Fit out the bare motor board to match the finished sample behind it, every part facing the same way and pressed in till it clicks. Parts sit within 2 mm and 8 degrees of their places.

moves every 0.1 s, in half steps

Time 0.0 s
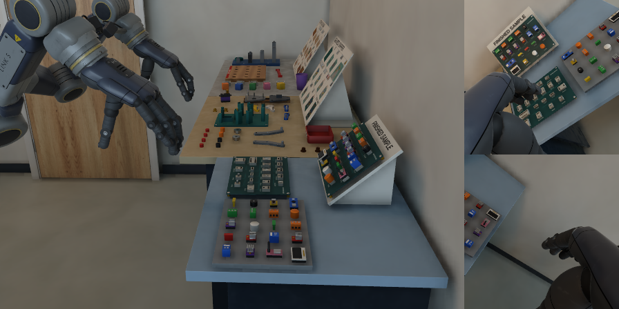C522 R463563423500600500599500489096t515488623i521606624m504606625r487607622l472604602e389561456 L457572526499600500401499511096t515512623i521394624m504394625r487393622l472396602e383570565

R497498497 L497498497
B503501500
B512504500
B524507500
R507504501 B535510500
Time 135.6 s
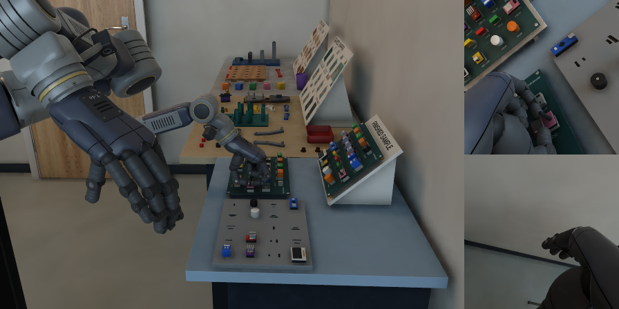C522 R470563372500600500590500456096t515488623i521606624m504606625r487607622l472604602e455537451 L509633524501600493401501512005t518468606i519440607m506455564r490458557l478458552e412609547

L501498498t499503501i499499500m500500499l500500499
Lt499504501i500497500
Lt499504500i500496500
L497498500
L497494500t499503500
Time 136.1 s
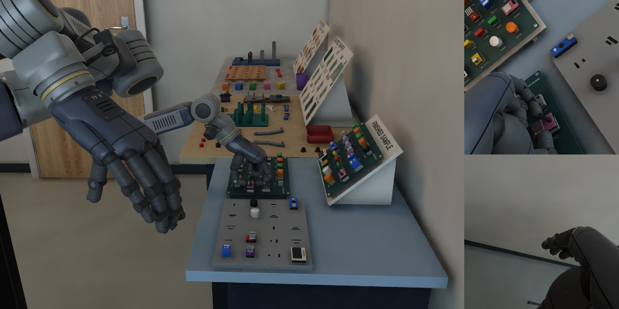C522 R470563372500600500590500456096t515488623i521606624m504606625r487607622l472604602e455537451 L510633523500600493401501513012t518472606i518436607m506455563r490458556l478458551e412609547

L497488500
L497478500t498502500e507488514
L500470497t499502500i499497500m500501503r500501502l500500501e513484519
L510460485501500498500t500501500m500501506r500503503l501502505e530484520
L522454474503498497500i499497501r500501506l501501503e547480521
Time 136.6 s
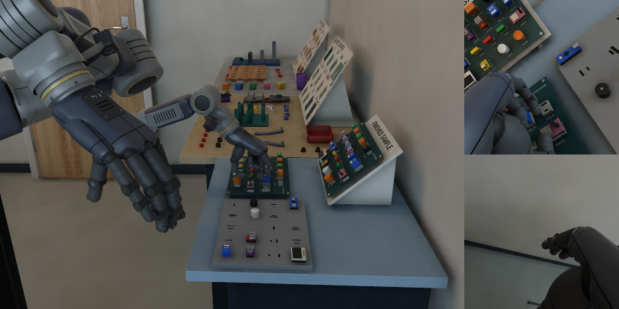C522 R470563373500600500590500456096t515488623i521606624m504606625r487607622l472604602e455537451 L511626523501600494401502513015t517475606i517433607m506456566r490459558l478459553e416606551

L542462457503496497500m500500506r500501504l501502505
L559474442505496497500t500499500m500500506r500500503l501501504
L567490433505496497500r500500502
L567504433504496495500r500500502
L558518444504496495500m500500501r500500502l500500502
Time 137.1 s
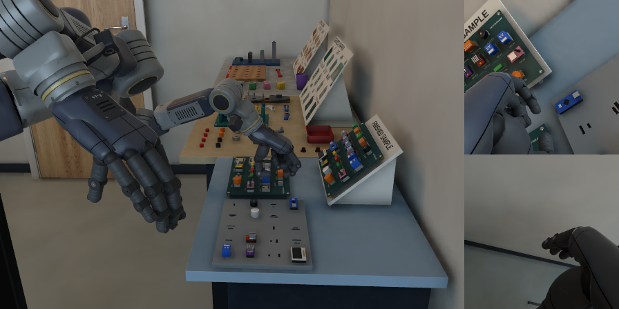C522 R470563373500600500590500456096t515488623i521606624m504606625r487607622l472604602e455537451 L527621507504600498401504510015t517474606i517432608m506457574r490460563l479461558e438601551

L546528455504496495500r500500502e544494479
L527534471r500500502
L513532485
L504520493501500498500
hold
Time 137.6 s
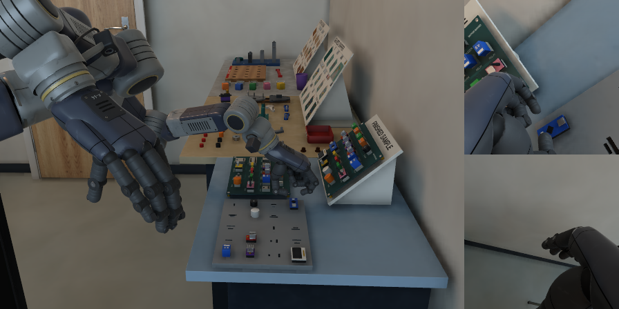C522 R470563373500600500590500456096t515488623i521606624m504606625r487607622l472604602e455537451 L534629500505600500400505508015t517474606i517432608m506457574r490460566l479461560e444601546

hold
hold
L499512502500500497500
L497526503498498496500
L497526500
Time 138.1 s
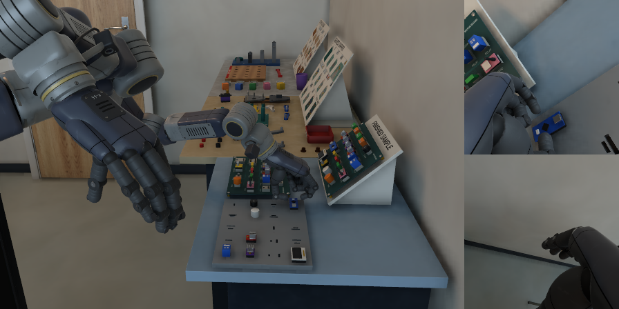C522 R470563373500600500590500456096t515488623i521606624m504606625r487607622l472604602e455537451 L534633501507600499400507507015t517474606i517432608m506457574r490460566l479461560e441603546

L498516499500500500500t500496500i500504500
L498508499t501495500i501505500
L498504499i501505500
Li500505500
Lt499503500i500505500
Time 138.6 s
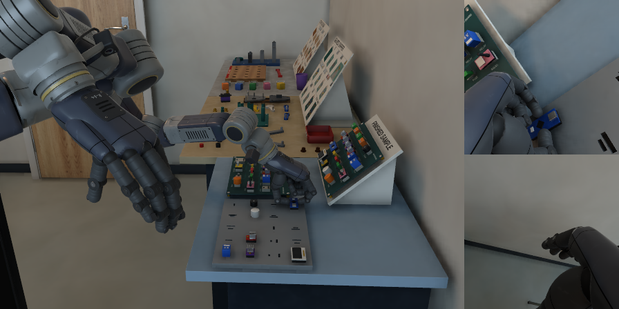C522 R470563373500600500590500456096t515488623i521606624m504606625r487607622l472604602e455537451 L534635501507600500400507507007t518470606i518438608m506457574r490460566l479461560e440604545

Li500505500
Lt500500499i500501499
Lt501496499i501503498m500500498r500500498l500500498
L496498499m500500497r500500497l501500497
L496494499t500496499m500500497
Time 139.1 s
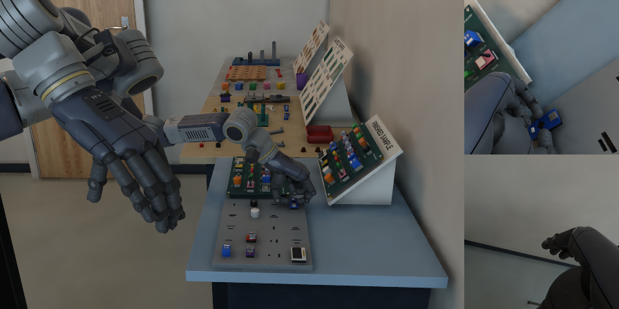C522 R470563373500600500590500456096t515488623i521606624m504606625r487607622l472604602e455537451 L534635501507600500400507507007t518470606i518439608m506457572r490460564l479461558e440604545

L498488499i501505498m500500497r500499498l501500498
L498476499r500499498l500499498
L497468503m500500498
L489464522e499486520
L480462546500496500500e484488526
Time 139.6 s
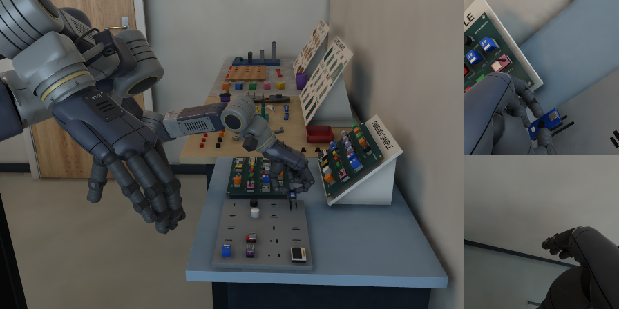C522 R470563372500600500590500456096t515488623i521606624m504606625r487607622l472604602e455537451 L533627505507600500400507507006t518469607i519439608m506457569r490459561l479460556e441602547

L474468572500488500500e467498524
L467478590500478500500e453506518
L464486595500462500500e454512508
L466490594500448500500e464514499
L469494584500440500500e479514490
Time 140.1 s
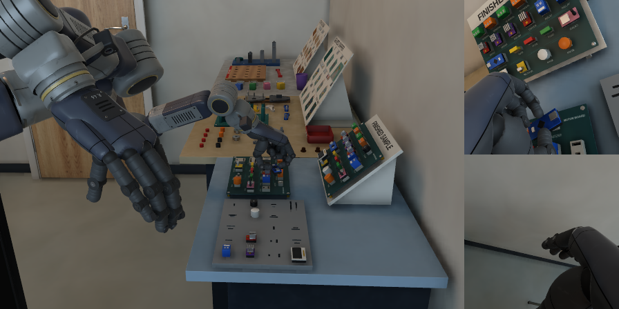C522 R470563373500600500590500456096t515488623i521606624m504606625r487607622l472604602e455537451 L524623530507600501404507473006t518469607i519439609m506457569r490459561l479460556e429604551

L475496570500434500500e496512486
L480498559500432500500e512508486
L482500550500432500500e522502487
L484500544500434500500e530498489
L485500540503434500500e537496490
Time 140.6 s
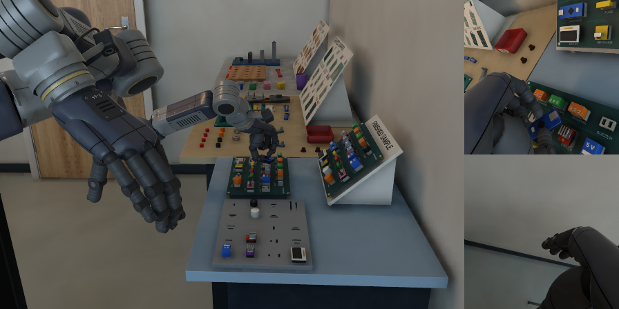C522 R470563373500600500590500456096t515488623i521606624m504606625r487607622l472604602e455537451 L519623545506600505439507421006t518469607i519439609m506457569r490459561l479460556e431606547

L486502535503432500500e542492488
L489500532500432500500e544488488
L490500531500434500500e547486487
L489502525500438500500e544488488
L490500518501452498500
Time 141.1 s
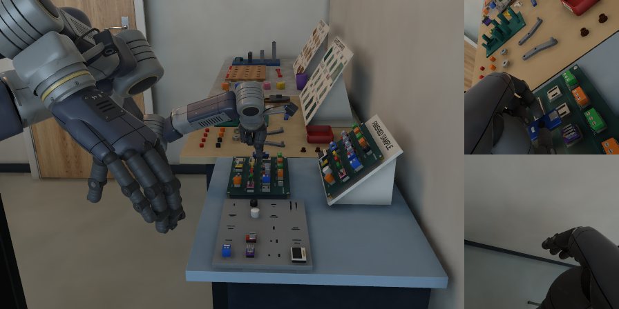C522 R470563373500600500590500456096t515488623i521606624m504606625r487607622l472604602e455537451 L516624554502600507497507400006t518469607i519439609m506457569r490459561l479460556e443603544

L495498512501468498500e524498481
L498496509498474499500e523514454
L496498507500476500500e523528426
L494502508502476501500e522524427
L494502510500470500500e527512431
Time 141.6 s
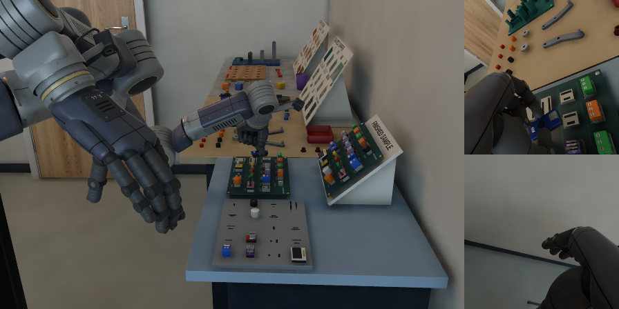C522 R470563372500600500590500456096t515488623i521606624m504606625r487607622l472604602e455537451 L516624557501600507523507403006t518469606i519439609m506457569r490459561l479460555e449607530

L493502515501462498500e535502427
L491502514501458498500i500506496m500499499r500499499l500500499e541492430
L491502516500450497500e550476435
L492502519500440497500t499496498i501508496m500499498r500499498l500499498e560460441
L492504519498436499500e567446452
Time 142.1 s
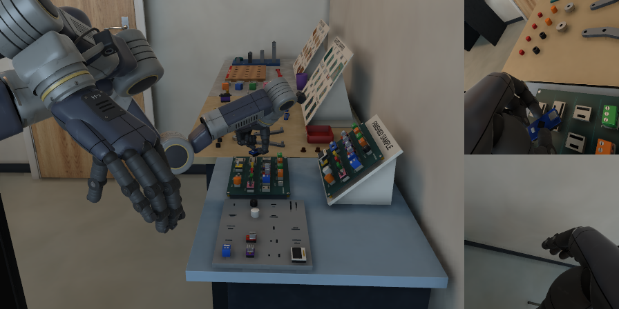C522 R470563373500600500590500456096t515488623i521606624m504606625r487607622l472604602e455537451 L514625562499600507566505425007t518469607i518439608m506456567r490458560l478459554e462603512

L490504518498434499500t500495497m500500497r499499497l500499498e567434467
L491504516498432499500t500494496i502509495m500500497e563424487
L491506516498434499500e559418505
L491508514500436497500e549422523
L493512512500438497500m500500499r500500498l500500499e538424542
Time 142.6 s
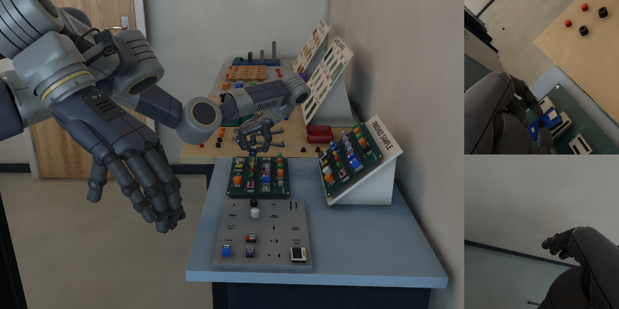C522 R470563373500600500590500456096t515488623i521606624m504606625r487607622l472604602e455537451 L512627566497600504598503479007t518469607i518439608m506455564r489457557l478459552e478583510

L495508509498456499500e521444541
L497500503500482500500
hold
L497498497501500498500
hold
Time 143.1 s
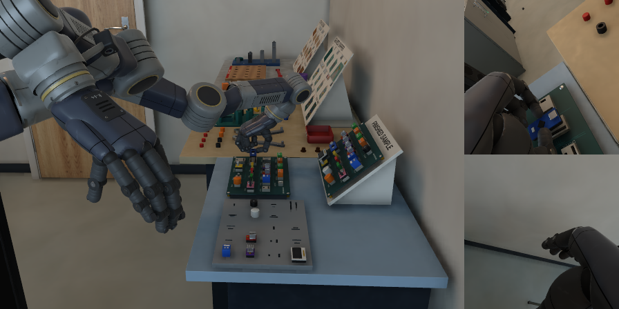C522 R470563373500600500590500456096t515488623i521606624m504606625r487607622l472604602e455537451 L512628567497600504600503492007t519469607i518439608m506455563r490458556l478459551e480576515

hold
L497502497497504503500
L497508495497508510500
L498510496497508510500
L497510497
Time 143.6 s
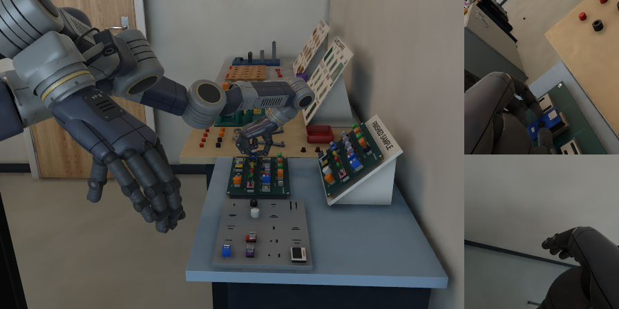C522 R470563373500600500590500456096t515488623i521606624m504606625r487607622l472604602e455537451 L512630567491600502599509488007t519469607i518439608m506455563r490458556l478459551e480575517

L497510497
L497510497
L497510497
Lt498495497i501509496r500499500
hold
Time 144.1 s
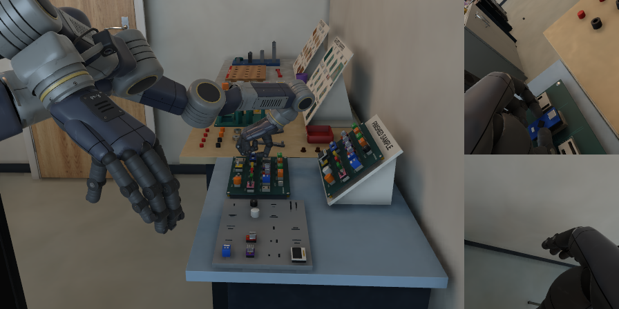C522 R470563372500600500590500456096t515488623i521606624m504606625r487607622l472604602e455537451 L512632567492600502599508488007t518469606i518438608m506455563r490457556l478459551e480575518

hold
hold
Lt499490495i503514493
L495508496t500484492i504519489
L495520496
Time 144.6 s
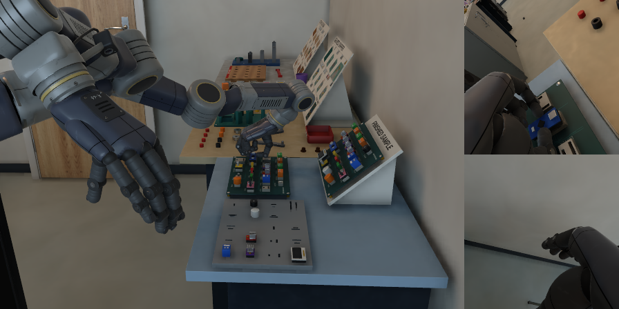C522 R470563372500600500590500456096t515488623i521606624m504606625r487607622l472604602e455537451 L512632567492600502599508488007t518469606i519438608m506455563r490457556l478459551e480575518

L495530496
L495528496
L495524496t502483491
hold
hold
L495510496t501491497i502510496
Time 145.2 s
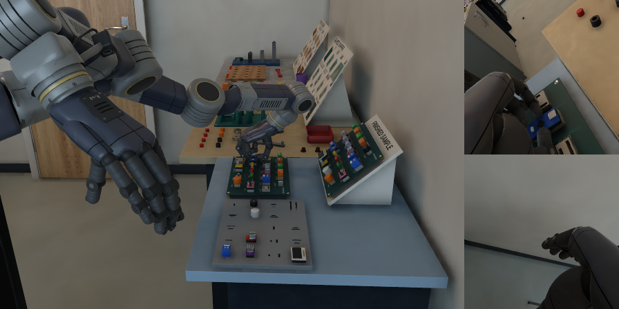C522 R470563372500600500590500456096t515488623i521606624m504606625r487607622l472604602e455537451 L512633567492600503599508488007t518469605i518438607m506455563r490457556l478459551e480575519

L497500497t500500501i500501500
L496498499t500502500i500499500
Lt499504501i499497500
Lt499505500i499496500
L497496497i499495500m500501502r500501502l500500501
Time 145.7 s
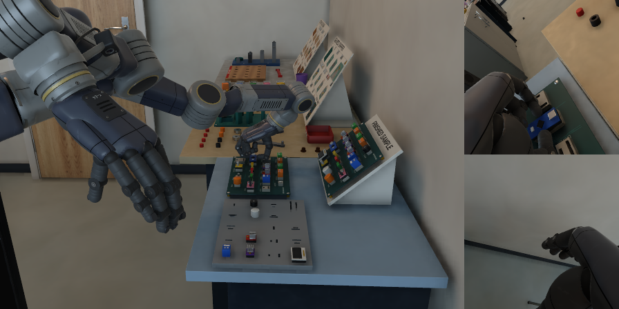C522 R470563373500600500590500456096t515488623i521606624m504606625r487607622l472604602e455537451 L512633567492600502599508488012t518472606i518436608m506455563r490457556l478459551e480575518

L497492497m500501506r500502503
L497486497r500503505l501502505
L497478497m500500506r500501506l501501503e506488490
L497466497m500500505r500501505l501503504e510476479
L497440497m500500505r500500504l501501503e517454470
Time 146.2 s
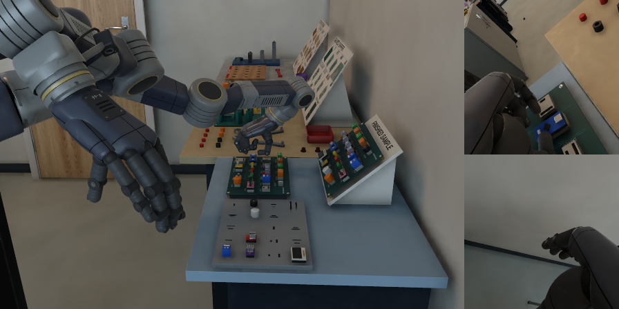C522 R470563373500600500590500456096t515488623i521606624m504606625r487607622l472604602e455537451 L512628567492600502599508488014t517474606i517432608m506457571r490460563l478460556e481573516

L496424499e522436471
L497448497r500500502e513454485
L497482497l500500501e503484497
Ll500500501
Ll500500501
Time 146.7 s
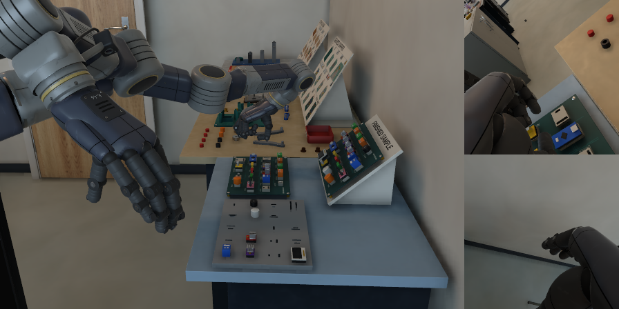C522 R470563373500600500590500456096t515488623i521606624m504606625r487607622l472604602e455537451 L512618567492600502599508488014t517474606i517432608m506457574r490460566l479461559e485564511

hold
Lt500502504i499496506
Lt501512514i498485515
Lt500525518i498471516
Lt499531512i499469508
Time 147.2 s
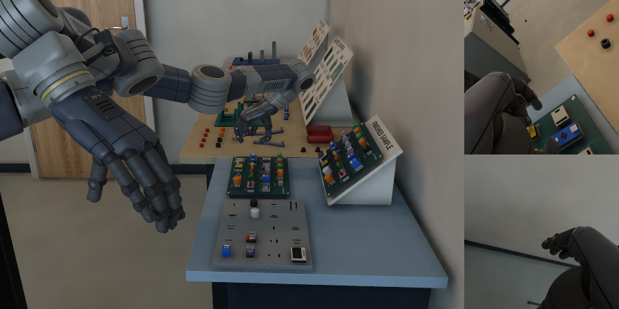C522 R470563373500600500590500456096t515488623i521606624m504606625r487607622l472604602e455537451 L512618567492600502599508488035t518486620i515415623m506457574r490460566l479461559e485564511

Lt499525504
Lt498514500i501492499
Lt498507499
hold
hold
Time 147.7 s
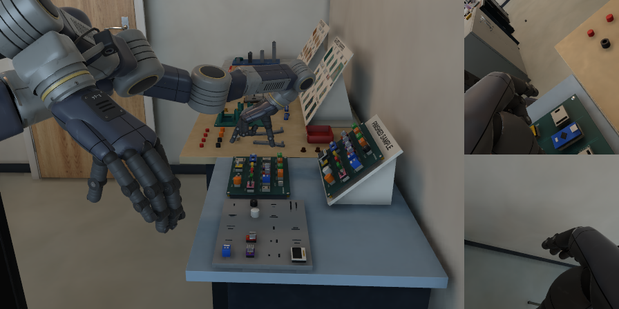C522 R470563373500600500590500456096t515488623i521606624m504606625r487607622l472604602e455537451 L512618567492600502599508488071t515512623i515395624m506457574r490460566l479461559e485564511

L496486471500512500500t500492501i500504501
L493474440500526500500t500483502i500511502
L494472411500536500500t500484501i500512501e489504373
L494480396500542500500t500488500i500513500e478488361
L490488390499544502500t500489500i500511500e463492367
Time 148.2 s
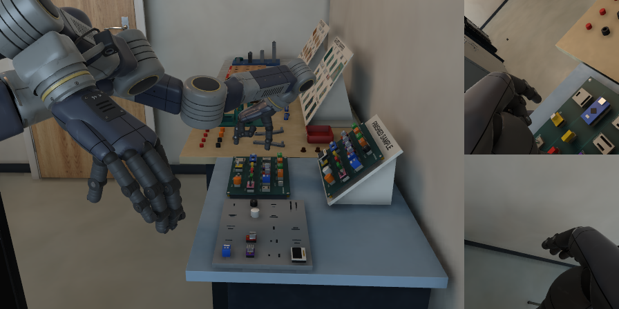C522 R470563372500600500590500456096t515488623i521606624m504606625r487607622l472604602e455537451 L511613549493600503592507463047t515495625i516409625m506457574r490460566l479461559e482565484

L490492390499544502500t500486500i500512500e448506381
L492496391499546502500t500486500i500512500e438514393
L493496393500546500500t500490500i500511500e430514402
L492498391500544500500t500491500i500512500e426512414
L493500390499544502500t500492500i500511500e423512427
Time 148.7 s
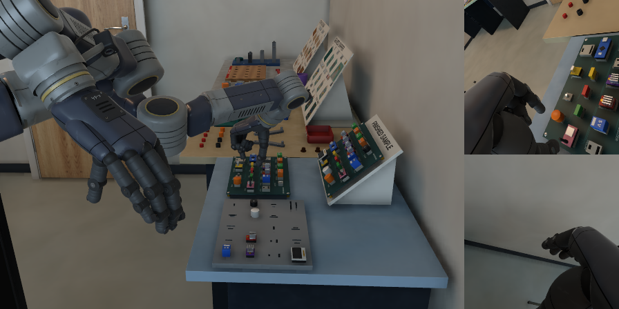C522 R470563372500600500590500456096t515488623i521606624m504606625r487607622l472604602e455537451 L509612519495600505568507427021t515478625i516427626m506457574r490460566l479461559e463568454

L493502390497546500500t500494498i500508498m500500499r500500499e422510437
L492506391498544499500t500499500i499503500m499500500r500499500e420512446
L492508394498544499500t500494499i500506499r500500499e422510456
L493508393497544500500t501483495i502517495m500500498r500500498l500499498e426508464
L493512393497544500500t500498500i500503500m501500500r500501500l501500500e429510472
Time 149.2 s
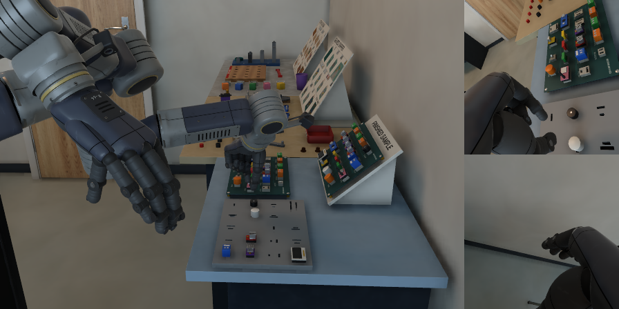C522 R470563372500600500590500456096t515488623i521606624m504606625r487607622l472604602e455537451 L508614488497600505530506405003t515466623i516441624m506457574r490460565l479461559e441571440

L492516397498544499500t500505502i499494502m500500501r500500501l500500501e433510478
L493522405498540499500e442508485
L494526420498534499500e457510492
L496528442498524499500
L497530466497516500500
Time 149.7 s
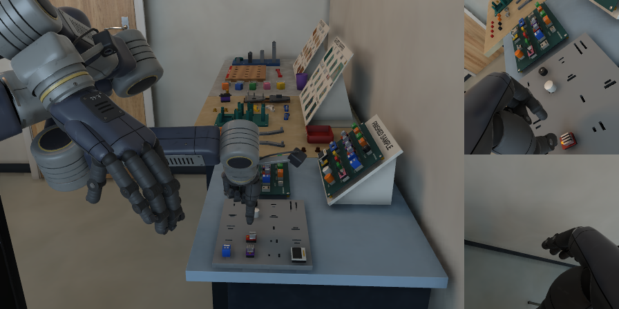C522 R470563372500600500590500456096t515488623i521606624m504606625r487607622l472604602e455537451 L507620464500600505496505400010t515471625i515436626m506457575r490460566l478461560e426574436

L497518485
hold
hold
hold
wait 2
L500500506
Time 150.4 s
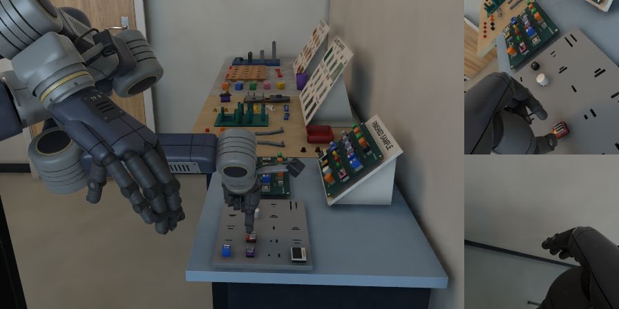C522 R470563372500600500590500456096t515488623i521606624m504606625r487607622l472604602e455537451 L506623462500600504492504400010t515471625i515436626m506457575r490460566l478461560e425575436

hold
hold
hold
L499514502501500498500
L502528501
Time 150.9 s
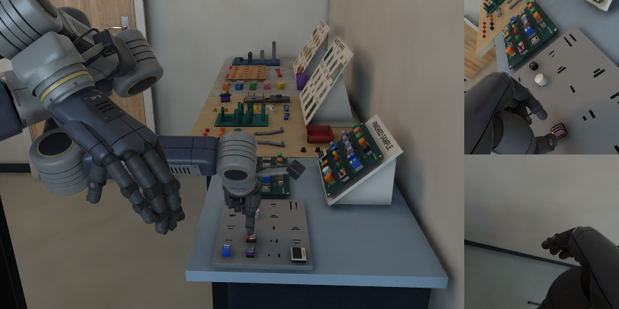C522 R470563372500600500590500456096t515488623i521606624m504606625r487607622l472604602e455537451 L507625463500600505493505400010t515471625i515436626m506457575r490460566l478461560e425576437

L500528500
L499518502t500493500i501505500
L499510502t500492500
L497504500i500506500
Lt500493499i500506500
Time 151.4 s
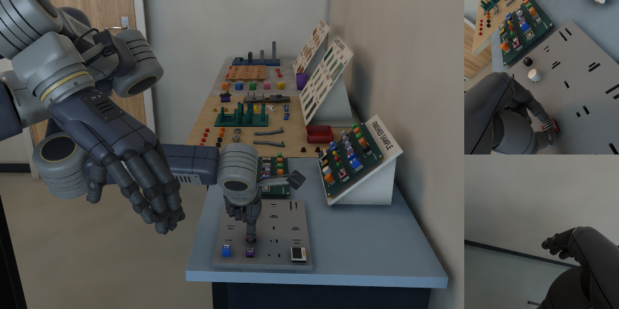C522 R470563372500600500590500456096t515488623i521606624m504606625r487607622l472604602e455537451 L507629462500600505493505400002t515465625i516440626m506457575r490460566l478461560e426578438

Lt500495498i500504498
L499500502t500490497i501508497m500500498r500500498l501500498
Lt501486495i502513495m500500497r500500497
L499494502t501486495l501499497
L497486503t501485495m500500497r500500497
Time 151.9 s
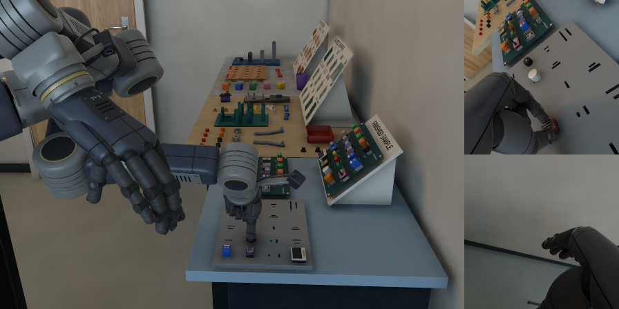C522 R470563372500600500590500456096t515488623i521606624m504606625r487607622l472604602e455537451 L507628462500600505493505400000t515464624i516441626m506456572r490460563l479460557e426578438

L497476503t501486495i502513495m500500497r500500497l501500498e501484493
L499470504m500500497r500500497l500500498
L502468525m500500497r500500497l500500498
L504470551
L508476575m500500497r500499497l500499498
